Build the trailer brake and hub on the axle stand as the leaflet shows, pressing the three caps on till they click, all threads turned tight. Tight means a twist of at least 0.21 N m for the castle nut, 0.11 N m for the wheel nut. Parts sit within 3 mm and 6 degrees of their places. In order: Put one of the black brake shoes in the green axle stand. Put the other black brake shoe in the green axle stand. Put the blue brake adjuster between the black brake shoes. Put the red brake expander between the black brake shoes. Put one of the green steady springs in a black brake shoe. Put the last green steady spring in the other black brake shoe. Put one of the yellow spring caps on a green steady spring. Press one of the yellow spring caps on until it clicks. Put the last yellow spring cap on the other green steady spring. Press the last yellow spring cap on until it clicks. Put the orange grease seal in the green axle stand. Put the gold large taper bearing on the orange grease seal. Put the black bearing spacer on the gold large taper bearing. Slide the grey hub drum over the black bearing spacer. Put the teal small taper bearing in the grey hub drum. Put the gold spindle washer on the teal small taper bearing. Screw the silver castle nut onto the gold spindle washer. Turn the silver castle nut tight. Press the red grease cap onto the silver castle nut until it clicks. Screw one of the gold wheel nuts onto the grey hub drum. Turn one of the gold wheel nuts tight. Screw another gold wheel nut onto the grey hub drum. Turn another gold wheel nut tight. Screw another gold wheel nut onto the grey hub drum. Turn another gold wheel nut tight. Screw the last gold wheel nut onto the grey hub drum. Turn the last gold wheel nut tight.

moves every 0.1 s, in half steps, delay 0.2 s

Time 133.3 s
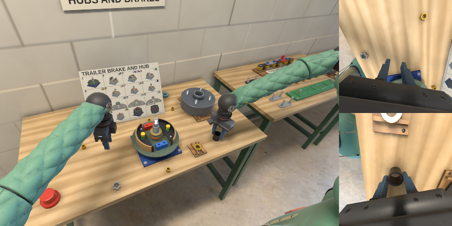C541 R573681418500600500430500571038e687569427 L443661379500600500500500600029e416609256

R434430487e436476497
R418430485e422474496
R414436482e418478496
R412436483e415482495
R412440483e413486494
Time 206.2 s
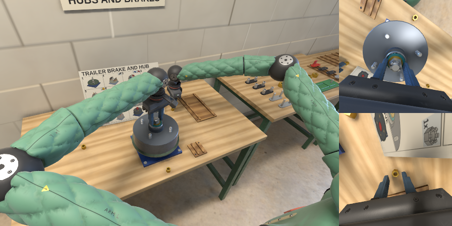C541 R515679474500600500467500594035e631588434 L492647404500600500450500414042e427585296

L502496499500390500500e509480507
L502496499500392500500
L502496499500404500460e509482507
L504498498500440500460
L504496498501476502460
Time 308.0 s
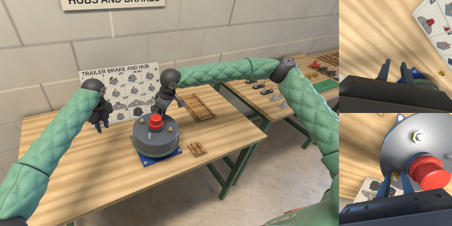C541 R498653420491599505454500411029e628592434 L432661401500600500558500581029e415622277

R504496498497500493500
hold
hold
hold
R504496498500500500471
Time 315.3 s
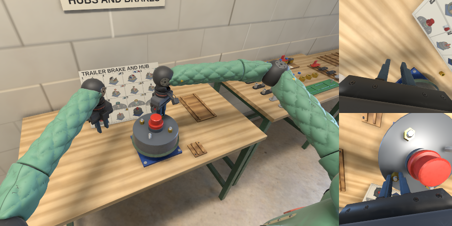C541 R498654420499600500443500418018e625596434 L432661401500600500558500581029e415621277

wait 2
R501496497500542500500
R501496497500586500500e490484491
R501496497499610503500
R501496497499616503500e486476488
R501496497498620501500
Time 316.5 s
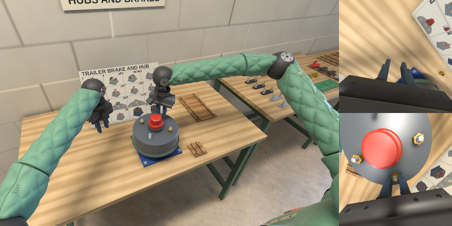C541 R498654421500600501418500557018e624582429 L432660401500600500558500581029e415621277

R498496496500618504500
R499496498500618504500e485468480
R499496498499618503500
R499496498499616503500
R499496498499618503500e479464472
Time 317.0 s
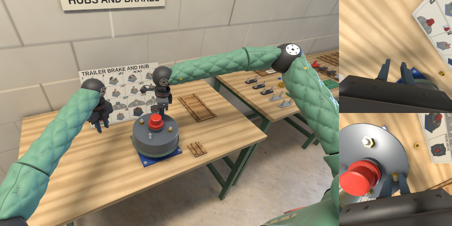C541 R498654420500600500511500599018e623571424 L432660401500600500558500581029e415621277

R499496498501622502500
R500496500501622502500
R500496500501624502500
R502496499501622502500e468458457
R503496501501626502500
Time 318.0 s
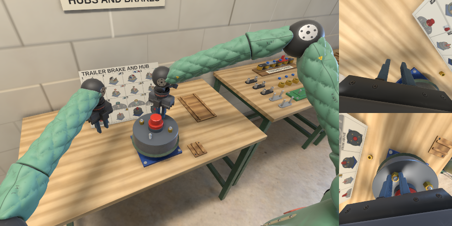C541 R497654420499600500564500423018e613545400 L432661401500600500558500581029e415621277

R504496500500612500500
R506496499500588500500
R506496499500548500500
hold
hold
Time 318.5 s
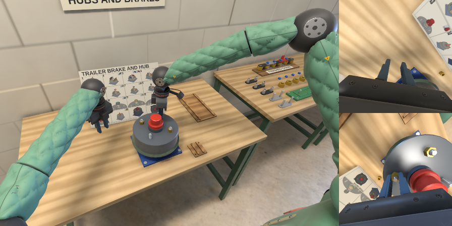C541 R497654420499600500497500400018e605536386 L432661401500600500558500581029e415621277

R504496498500500500500
hold
hold
hold
R504496498500500500500
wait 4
R504496498500456500511
R506496498502412499500
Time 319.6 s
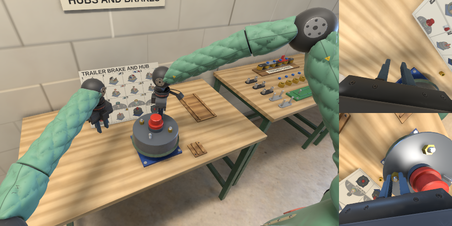C541 R498654420499600500495500400018e605536386 L432661401500600500558500581029e415621277

R506496499500390500500
R504498498500380500500
R502498499502380499500
R502498499502378499500
R502496499500378500500
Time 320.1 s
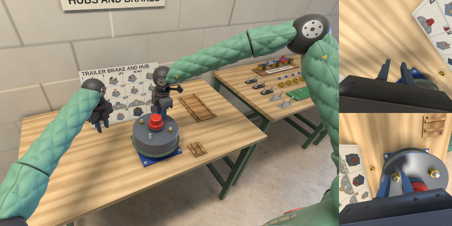C541 R498654420499600500572501431029e614546402 L432660401500600500558500581029e415621277

R502496499500376500500e510568559
R502496499501378502500
R503498497503376501500
R504498498502378499500
R502498499502380499500e496562537
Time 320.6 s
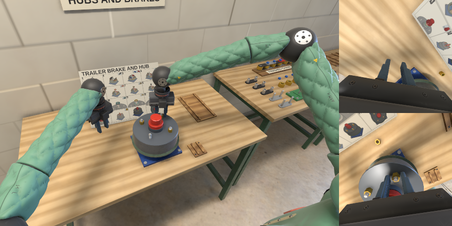C541 R498654420499600500594501535029e620560416 L432661401500600500558500581029e415621277

R502498499500382500500
R504498498500382500500
R504496500502384499500e495558528
R504498498502382499500
R501498497502384499500
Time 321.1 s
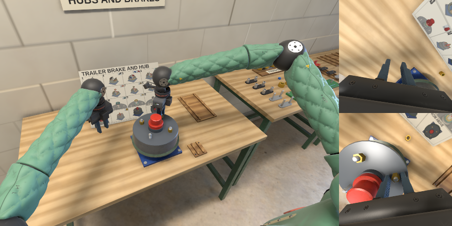C541 R498654420499600500511500599029e623573425 L432661401500600500558500581029e415621277

R501498497500384500500e489552520
R504496498500384500500
R504496498502382499500
R504498498502382499500e487548514
R501498497502382499500
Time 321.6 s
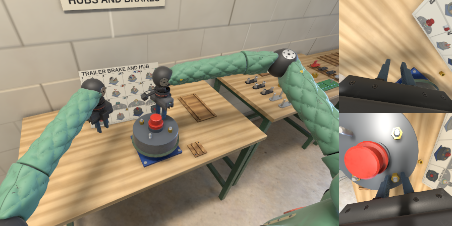C541 R498654420499600500419499558029e625584430 L432661401500600500558500581029e415621277

R502496499502388499500
R502498499500394500500e487540510
R504496498500418500471
R504496498500460500500
hold
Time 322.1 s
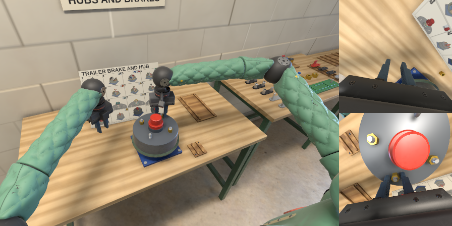C541 R498654420499600500408499462029e625592433 L432661401500600500558500581029e415621277

hold
hold
hold
R502496499500526500500
R502496499500570500500
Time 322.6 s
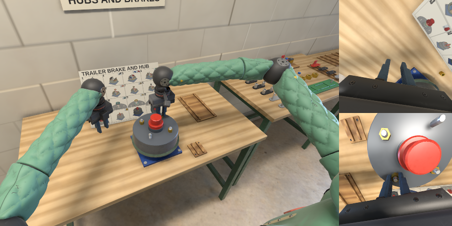C541 R498654420499600500412499453018e625592433 L432661401500600500558500581029e415621277

R502496499500604500500
R502496499501616502500e486476487
R502496499499616503500
R502496499499616503500e485474485
R502496499499618503500
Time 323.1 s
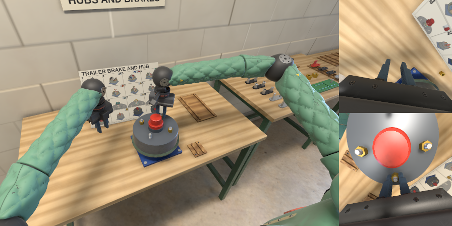C541 R498654420500600500407499536018e624586431 L432661401500600500558500581029e415622277

R502496499499616503500
R502496499501616502500e483470481
R502496499501618502500
R502496499501616502500e480466478
R502496499499620503500
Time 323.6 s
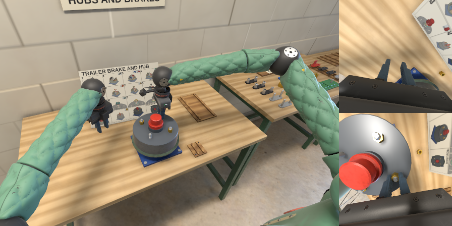C541 R498654420500600500487500599018e623575426 L432660401500600500558500581029e415622277

R502498499499620503500e477464473
R502498499500620500500
R502498499500620500500
R502498499498620501500e472464466
R502498499498624501500
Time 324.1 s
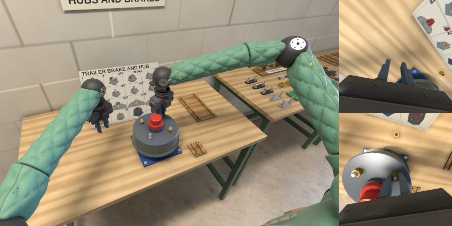C541 R498654420499600500581500558018e621563418 L432661401500600500558500581029e415622277

R502498499501624502500
R502498499501624502500
R502498499499624503500e461462449
R502498499499624503500
R504498498498622501500
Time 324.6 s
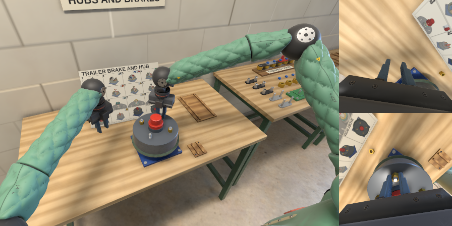C541 R498654420499600500587501451018e615549405 L432661401500600500558500581029e415622277

R504498498498616501500
R504498498500578500500
R504498498500530500500
hold
hold
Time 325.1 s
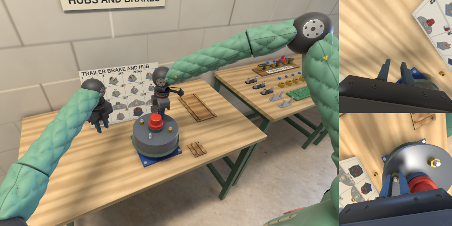C541 R498654420499600500525500403018e609540393 L432661401500600500558500581029e415622277

R504498498500456500511
R504498498502414499500
R504498498500390500500
R502496499500380500500
R502496499500374500500
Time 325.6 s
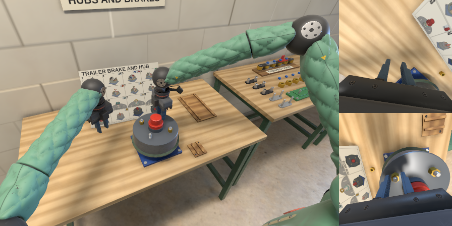C541 R498654420500600500568501427029e613545401 L432661401500600500558500581029e415622277

R502496499503378501500e509564557
R504496498503378501500
R503496497502378499500
R504498498502378499500e501568548
R502498499500380500500
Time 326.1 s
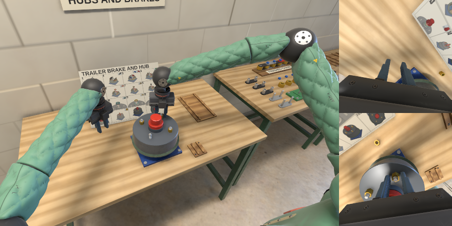C541 R498654420499600501595500532029e620559415 L432660401500600500558500581029e415621277

R502498499500380500500e498562536
R504498498502382499500
R504496498502384499500
R504496498500382500500
R502498499500382500500e491556524
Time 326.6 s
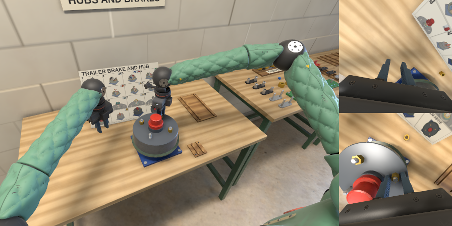C541 R498654420499600501517499599029e623572424 L432661401500600500558500581029e415621277

R502498499502382499500
R501498497502384499500
R504496498502386499500e490550517
R504496498500382500500
R502496499500382500500e488546514
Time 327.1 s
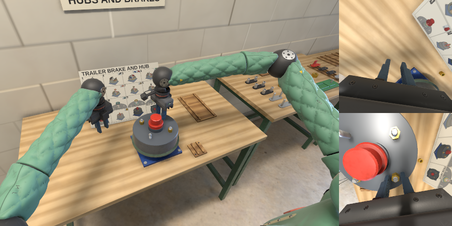C541 R498654420499600501422499562029e624583430 L432661401500600500558500581029e415622277

R502500499502380499500
R501498497502382499500
R503498497502384499500e487542510
R504496498502392499500
R504496498500414500471
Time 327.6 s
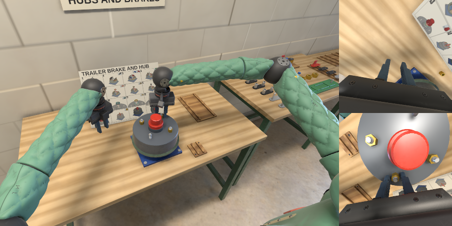C541 R498654420499600500407499462029e625593433 L432661401500600500558500581029e415622277

R504498498500454500500
hold
R502496499
R502496499500522500500
R502496499500564500500e486490493
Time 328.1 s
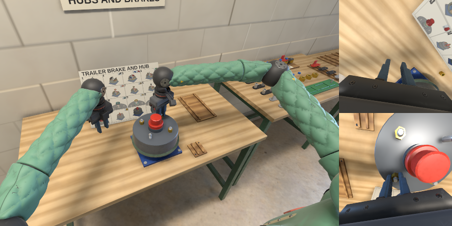C541 R498654420499600500430500429018e625596434 L432661401500600500558500581029e415621277

R502496499500598500500
R502496499498612501500
R502496499499618503500e488476488
R502496499499614503500
R502496499499616503500
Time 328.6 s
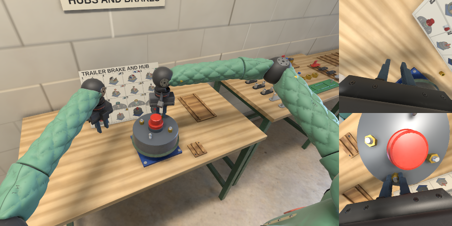C541 R498654420500600500400500504018e624589432 L432661401500600500558500581029e415622277

R502496499499618503500e486474487
R502496499499616503500
R502496499499616503500
R504496498501616502500e483472481
R504496498501616502500
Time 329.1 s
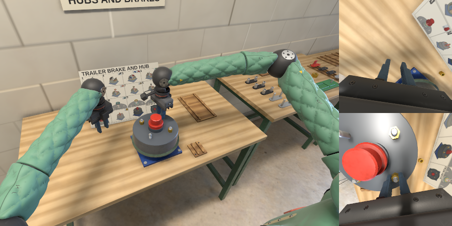C541 R498654420500600500455500590018e624580428 L432661401500600500558500581029e415621277

R504496498501618502500e482466477
R504496498499618503500
R504496498499616503500e478466475
R504496498500618500500
R504496498500620500500
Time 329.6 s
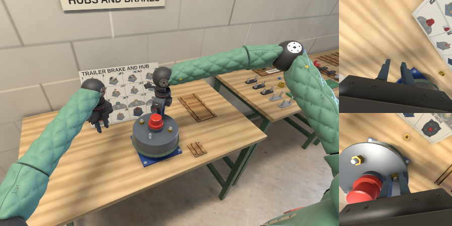C541 R498655420499600500557500582018e622568422 L432661401500600500558500581029e415621277

R503496497498622501500e469462463
R503496497498622501500
R503496497498624501500
R503496497498622501500
R503496497499624503500e459462450
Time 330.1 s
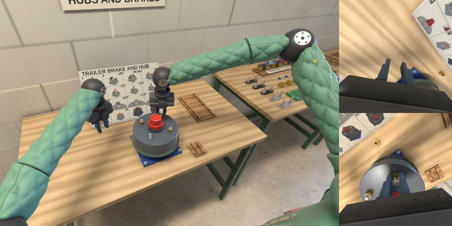C541 R498655420500600501597501474018e618554411 L432661401500600500558500581029e415622277

R503496497499622503500
R502496499499592503500
R502496499501544502500
hold
hold
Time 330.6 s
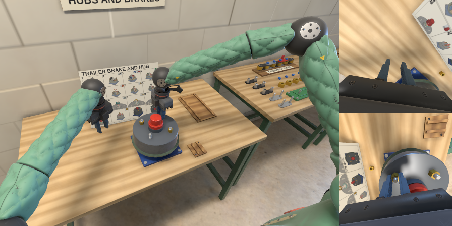C541 R498655420500600500553501415018e612544399 L432661401500600500558500581029e415622277

R502496499501492502511
R502496499501454502500
R501496497500412500500
R502496499500388500500
R504498498501384502500e510564559
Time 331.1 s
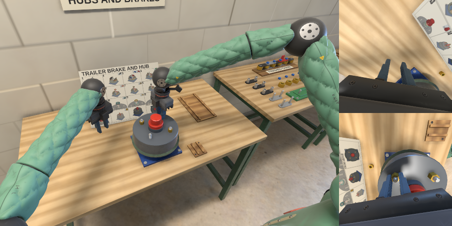C541 R498654420500600500577500436029e614548404 L432660401500600500558500581029e415621277

R504498498501386502500
R503498497502386499500
R504498498502386499500
R502496499502386499500e500562539
R503496501500386500500
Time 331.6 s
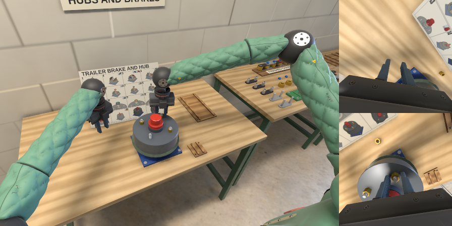C541 R498655420500600501590500544029e620561417 L432661401500600500558500581029e415621277

R502498499500384500500e497560534
R504498498500386500500
R504496498502386499500
R504498498502386499500e493556525
R501498497500386500500
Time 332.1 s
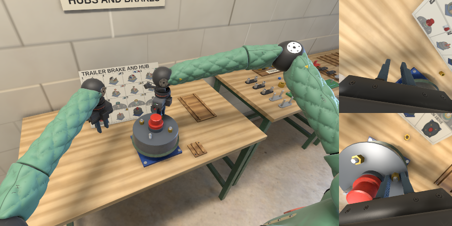C541 R498654420500600500517500599029e623573425 L432661401500600500558500581029e415621277

R501496497500384500500e493552520
R502498499500386500500
R504498498502386499500
R504498498502386499500e488546514
R502496499500386500500
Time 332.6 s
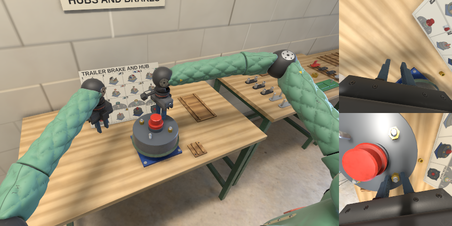C541 R498655420500600500423499564029e624584430 L432661401500600500558500581029e415621277

R502496499500394500500
R502498499500430500500
hold
hold
R504498498501500502471
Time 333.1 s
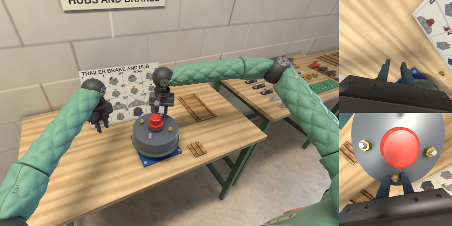C541 R498655420499600500400499497029e624591433 L432661401500600500558500581029e415622277

hold
R504496498500500500500
hold
R502496499500506500500
R502496499500534500500e486492493
